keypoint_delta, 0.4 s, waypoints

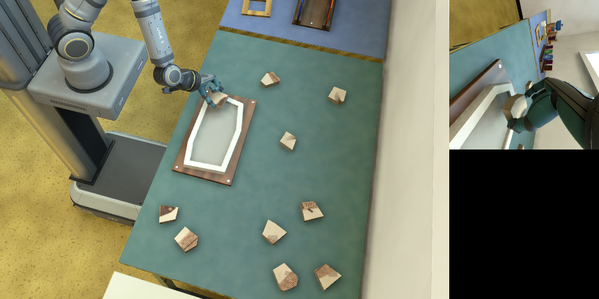R -23 959 733, 50 81 -29, 49 0 87, 31, tips 13 9 105, 13 67 105, 5 38 53. Base. Camera 1025, 0 87 49, 100 0 0

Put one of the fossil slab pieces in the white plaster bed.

R500511500508501514492501488t501521497i502480496m500500500 B500500500
